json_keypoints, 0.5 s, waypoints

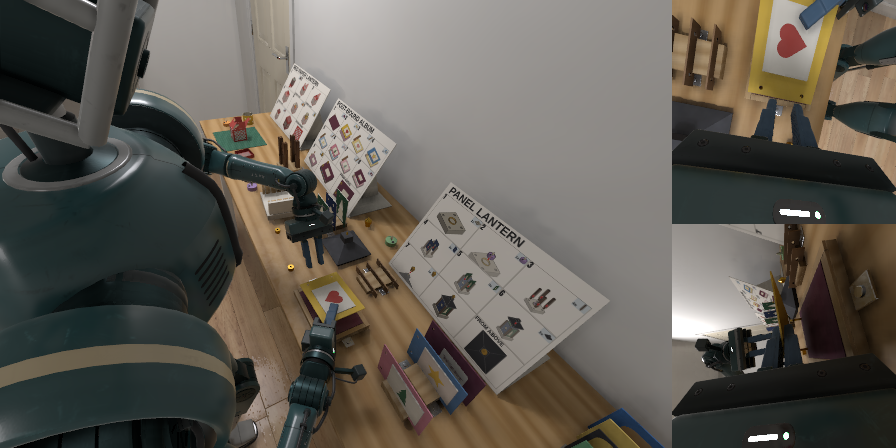R 350 49 68, 55 83 -13, 2 -16 -99, 4. L 346 187 98, 4 -44 -89, -99 -11 1, 22. Base. Camera 164 -336 714, 31 69 -66, 93 -35 7
{"right": {"points": [283.6, -50.0, 83.8, 349.4, 51.0, 80.3, 349.8, 47.1, 56.7]}, "left": {"points": [340.5, 240.5, 205.6, 324.7, 184.7, 98.4, 366.4, 189.4, 98.0]}, "base": [0.0, 0.0, 0.000]}

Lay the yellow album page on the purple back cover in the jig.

{"right": {"points": [283.5, -49.8, 74.0, 349.3, 50.9, 68.7, 349.6, 47.6, 49.0]}, "left": {"points": [340.4, 240.5, 205.5, 324.6, 184.8, 98.4, 366.3, 189.5, 98.0]}, "base": [-0.2, 0.1, 0.000]}
